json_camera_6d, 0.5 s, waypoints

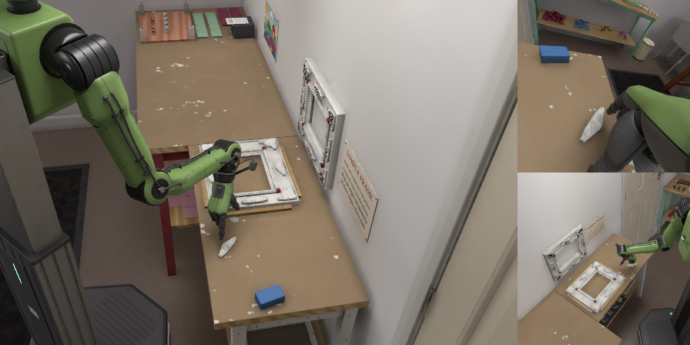R -90 151 1532, 16 70 70, -38 70 -61, 72, tips 15 -12 123, 15 105 124, 6 44 74, -10 40 66. Base. Camera 1171, 3 -77 -64
{"arm": {"position": [-0.090, 0.151, 1.532], "rotation": [0.910, 0.173, -0.376, -0.383, 0.697, -0.606], "gripper": 0.072, "thumb": [0.015, -0.012, 0.123], "index": [0.015, 0.105, 0.124], "middle": [0.006, 0.044, 0.074], "ring": [-0.010, 0.040, 0.066]}, "base": [0.000, 0.000, 0.000]}

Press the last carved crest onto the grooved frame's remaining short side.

{"arm": {"position": [-0.088, 0.150, 1.534], "rotation": [0.912, 0.171, -0.374, -0.379, 0.700, -0.605], "gripper": 0.072, "thumb": [0.015, -0.012, 0.123], "index": [0.015, 0.106, 0.124], "middle": [0.006, 0.044, 0.074], "ring": [-0.010, 0.040, 0.066]}, "base": [-0.009, 0.000, -0.088]}
